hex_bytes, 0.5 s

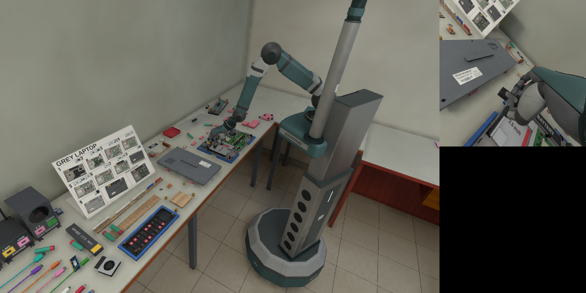R 22 840 1183, -3 100 -8, -95 0 30, 5, tips 18 32 107, 18 60 108, 7 45 62. Base. Camera 1737, 3 58 81, 100 -5 0

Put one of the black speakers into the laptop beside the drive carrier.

6EE6487EE8158438F3FFF8008008008008008008008008008068007FF
